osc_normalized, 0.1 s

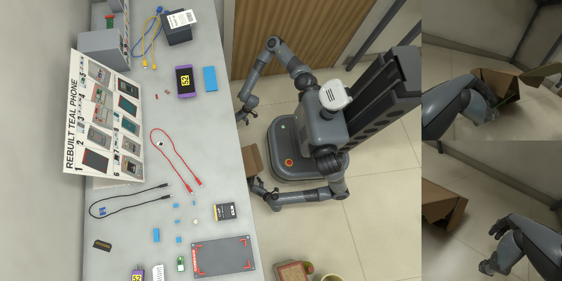R 397 -189 154, -20 23 -95, 98 13 -18, 59, tips 17 9 124, 27 85 125, 6 85 125, -16 85 121. L 336 174 106, -7 -84 -53, -100 9 -1, 10, tips 17 -34 124, 25 -60 125, 6 -59 124, -14 -60 121. Base. Camera 584 503 1792, 2 -34 -94, -100 6 -4

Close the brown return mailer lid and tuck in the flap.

[0.000, 0.000, 0.000, 0.000, 0.000, 0.000, -0.24, 0.000, 0.000, 0.000, 0.000, 0.000, 0.000, 0.000, 0.000, 0.000, 0.000, 0.000, 0.000, 0.034, 0.004, 0.016, 0.000, 0.000, 0.000, 0.80, 0.000, 0.000, 0.000, 0.000, -0.003, -0.006, 0.000, 0.000, 0.000, 0.000, 0.000, 0.000, 0.000, 0.000, 0.000]
